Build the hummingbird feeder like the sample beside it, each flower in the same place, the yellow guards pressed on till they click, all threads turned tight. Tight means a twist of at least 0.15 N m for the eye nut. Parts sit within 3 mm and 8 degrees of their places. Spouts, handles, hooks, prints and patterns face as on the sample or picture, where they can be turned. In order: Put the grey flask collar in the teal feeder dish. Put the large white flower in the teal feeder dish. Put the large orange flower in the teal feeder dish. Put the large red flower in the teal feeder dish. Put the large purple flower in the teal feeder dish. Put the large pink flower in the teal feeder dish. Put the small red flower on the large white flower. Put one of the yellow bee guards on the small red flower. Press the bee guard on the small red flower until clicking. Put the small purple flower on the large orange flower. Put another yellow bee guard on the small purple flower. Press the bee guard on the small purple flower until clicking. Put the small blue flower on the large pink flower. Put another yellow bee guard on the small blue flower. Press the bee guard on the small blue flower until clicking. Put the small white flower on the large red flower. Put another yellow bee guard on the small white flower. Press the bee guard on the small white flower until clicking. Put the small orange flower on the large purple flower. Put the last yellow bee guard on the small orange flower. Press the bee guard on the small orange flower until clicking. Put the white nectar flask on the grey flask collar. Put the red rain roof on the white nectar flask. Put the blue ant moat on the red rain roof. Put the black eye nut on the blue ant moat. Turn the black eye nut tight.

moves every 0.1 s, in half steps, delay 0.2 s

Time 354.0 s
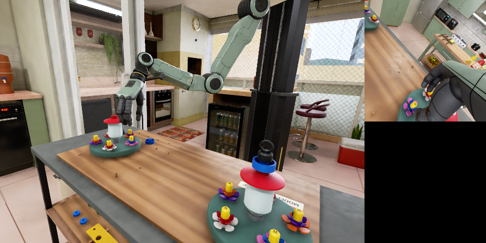C515 R451552433500600500471500404053t519520649i531593650m508592650r487548580e536514486

R523540548500464500500
R525540548501464498500
R523540548501464498500
R522540545501464498500
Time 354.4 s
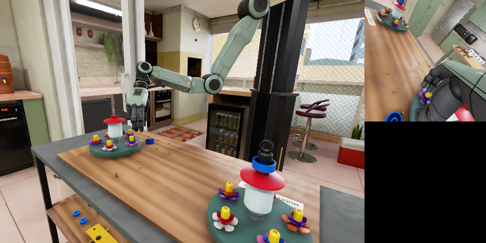C515 R456561443499600500499500400053t519520649i531593650m508592650r487548580e535515490

R518540536501470498500
R511536522500478500500
R505526512500486500500
R503512504
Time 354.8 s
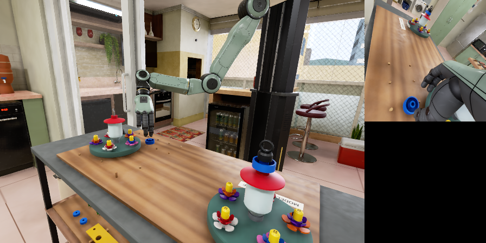C515 R461570452500600500524500403053t519520649i531593650m508592650r487548580e533514492

hold
hold
hold
R502508501
